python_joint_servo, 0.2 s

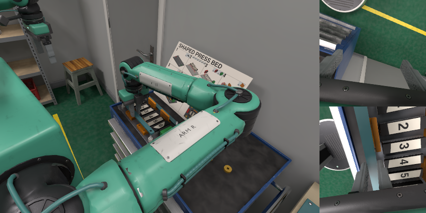R joints 94 11 -95 105 -87 86 14, 466 61 77, -1 -1 -100, 98 -19 0, 17. L joints 26 107 7 137 125 -100 47, 297 381 275, 0 0 -100, 0 100 0, 110. Torso joints 693. Base. Camera 109 -388 593, 58 50 -64, 69 -73 5
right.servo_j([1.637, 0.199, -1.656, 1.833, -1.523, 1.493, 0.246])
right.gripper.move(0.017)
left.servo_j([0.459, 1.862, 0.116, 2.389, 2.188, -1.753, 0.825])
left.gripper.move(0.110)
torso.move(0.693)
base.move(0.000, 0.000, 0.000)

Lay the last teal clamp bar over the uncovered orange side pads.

right.servo_j([1.623, 0.202, -1.662, 1.835, -1.539, 1.478, 0.250])
right.gripper.move(0.008)
left.servo_j([0.460, 1.862, 0.117, 2.390, 2.189, -1.752, 0.826])
